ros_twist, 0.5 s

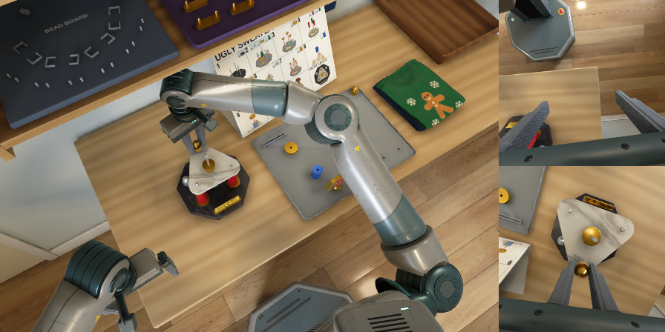R 686 22 174, -1 0 -100, -15 99 0, 27. L 405 298 240, 0 0 -100, 0 100 0, 128. Base. Camera 204 151 1054, 36 -22 -91, -55 -84 -1

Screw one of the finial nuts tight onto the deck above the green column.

right_twist: {linear: {x: 0.000, y: -0.004, z: -0.016}, angular: {x: 0.00, y: -0.02, z: 0.00}}
right_gripper: {position: 0.000}
left_twist: {linear: {x: 0.000, y: 0.000, z: 0.000}, angular: {x: 0.00, y: 0.00, z: 0.00}}
left_gripper: {position: 0.128}
cmd_vel: {linear: {x: 0.000, y: 0.000}, angular: {z: 0.000}}
